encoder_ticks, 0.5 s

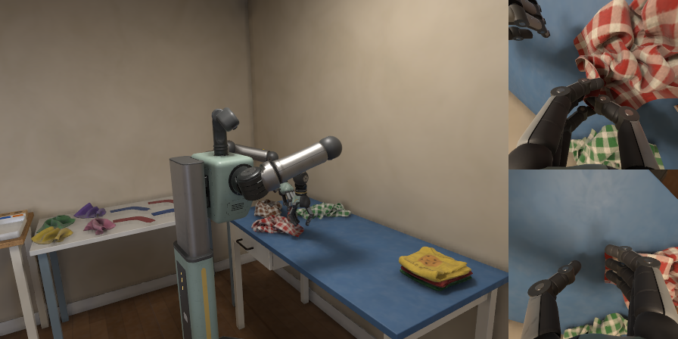R joints 112 19 -114 114 -67 12 60, 449 -63 938, 0 -1 -100, -55 83 -1, 37, tips 0 -28 145, 23 26 147, 0 26 147, -23 27 147. L joints 101 48 -108 108 -52 19 72, 520 116 952, 0 -50 -87, -15 86 -49, 0, tips 0 -1 141, 23 6 142, 0 -13 149, -23 4 142. Torso joints 722. Base. Camera -564 -1326 1559, 50 84 -21, 85 -52 -5
3320,2267,750,3350,1286,2180,2727,37,0,-28,145,23,26,147,0,26,147,-23,27,147,3200,2598,819,3273,1458,2264,2872,0,0,-1,141,23,6,142,0,-13,149,-23,4,142,722,0,0,2048

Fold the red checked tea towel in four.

3275,2181,741,3277,1309,2160,2743,36,0,-28,145,23,27,147,0,26,147,-23,27,147,3200,2598,819,3274,1458,2263,2872,0,0,-14,133,23,5,141,0,7,140,-23,5,141,723,0,0,2048
